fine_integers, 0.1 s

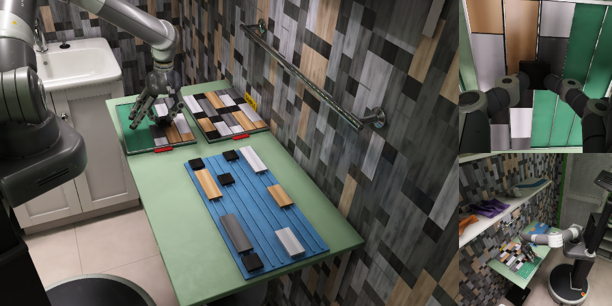R 526 116 63, -7 2 -100, -90 43 7, 17, tips 0 -19 176, 30 105 172, 0 21 178, -30 99 175. Base. Camera -162 -827 818, 58 53 -62, 70 -72 3
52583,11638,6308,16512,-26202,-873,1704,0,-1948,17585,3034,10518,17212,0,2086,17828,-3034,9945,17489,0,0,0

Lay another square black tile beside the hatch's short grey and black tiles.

52598,15721,5988,16453,-26267,-1046,232,0,-844,17125,3034,10842,16993,0,259,17124,-3034,10012,17438,-2,0,2
